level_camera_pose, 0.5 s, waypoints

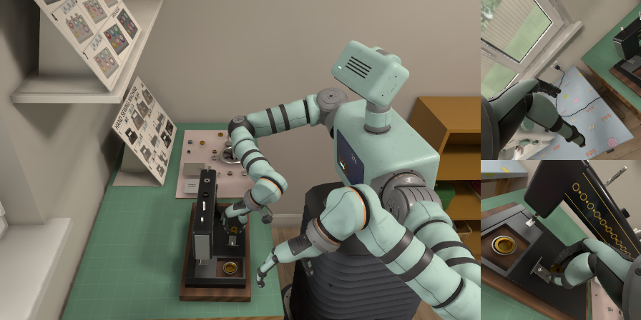R 7 863 819, 0 100 2, -99 0 13, 16, tips 13 25 104, 20 53 105, 5 55 105. L 107 623 473, 0 100 0, 98 0 18, 81, tips 13 10 103, 18 -89 104, 3 -90 105. Base. Camera 966, 2 59 81, 100 -3 0
R502716455500600502401500513016t500500500i500500500m500500500 L527656368500600500598500518081t500500500i500500500m500500500 B500500500

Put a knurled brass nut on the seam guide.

R501717451500600500401500514001t499507498i500496498m500496499
